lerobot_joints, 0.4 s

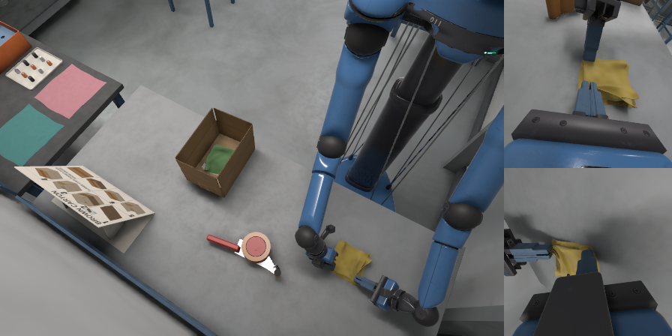R joints -13 23 59 33 -77 1, 551 13 18, 0 55 -84, 9 -83 -54, 0. L joints 10 30 39 53 -89 67, 552 115 34, -7 -83 -56, -100 5 4, 3. Torso joints 761. Base. Camera 823 -96 1239, -35 -26 -90, -51 86 -5
{"right_j1.pos": -12.7, "right_j2.pos": 22.7, "right_j3.pos": 59.4, "right_j4.pos": 33.3, "right_j5.pos": -76.7, "right_j6.pos": 1.1, "right_grip.pos": 0, "left_j1.pos": 9.8, "left_j2.pos": 29.7, "left_j3.pos": 39.2, "left_j4.pos": 53.5, "left_j5.pos": -89.4, "left_j6.pos": 67.4, "left_grip.pos": 3, "t1.pos": 761.2, "forward.pos": 0.0, "left.pos": 0.0, "turn_left.pos": 0.0}

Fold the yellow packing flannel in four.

{"right_j1.pos": -12.8, "right_j2.pos": 22.7, "right_j3.pos": 59.1, "right_j4.pos": 33.2, "right_j5.pos": -76.4, "right_j6.pos": 1.0, "right_grip.pos": 0, "left_j1.pos": 10.6, "left_j2.pos": 30.0, "left_j3.pos": 38.5, "left_j4.pos": 53.1, "left_j5.pos": -89.8, "left_j6.pos": 66.6, "left_grip.pos": 0, "t1.pos": 761.0, "forward.pos": -0.1, "left.pos": 0.0, "turn_left.pos": 0.0}
